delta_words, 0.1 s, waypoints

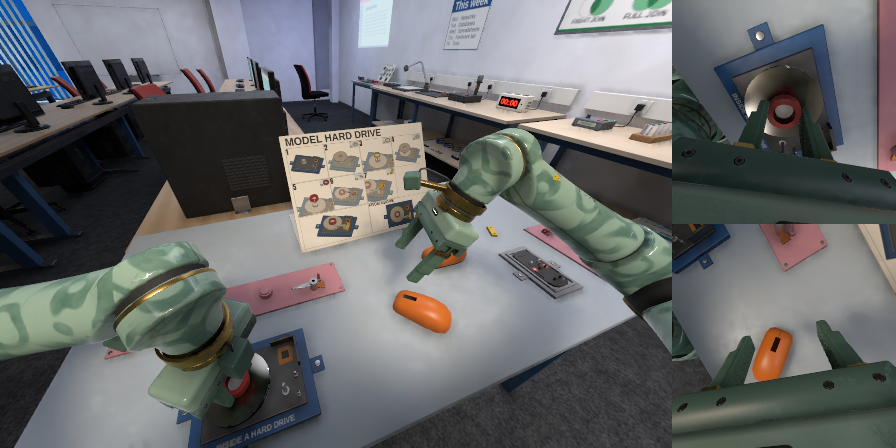R 138 310 299, -42 91 -1, -3 0 100, 75. L -147 376 121, 0 100 0, 24 0 97, 36. Base. Camera 429, 0 61 79, 100 0 0

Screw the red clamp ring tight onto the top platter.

R down 1 tipleft 1 L right 1 down 5 near 1 tipaway 0 close 5 B500500500
